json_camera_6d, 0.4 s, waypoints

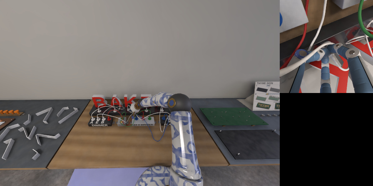R -82 166 904, -40 36 84, -63 -77 2, 0, tips 0 -1 141, 10 4 145, -11 3 146. Base. Camera 718, 0 -82 -58
{"arm": {"position": [-0.082, 0.166, 0.904], "rotation": [-0.659, 0.524, -0.539, -0.634, -0.773, 0.024], "gripper": 0.000, "thumb": [0.000, -0.001, 0.141], "index": [0.010, 0.004, 0.145], "middle": [-0.011, 0.003, 0.146]}, "base": [0.000, 0.000, 0.000]}

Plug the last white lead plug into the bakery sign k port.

{"arm": {"position": [-0.082, 0.173, 0.909], "rotation": [-0.659, 0.522, -0.541, -0.636, -0.771, 0.031], "gripper": 0.012, "thumb": [0.000, 0.009, 0.135], "index": [-0.015, -0.008, 0.127], "middle": [0.015, -0.008, 0.128]}, "base": [0.000, 0.000, 0.000]}
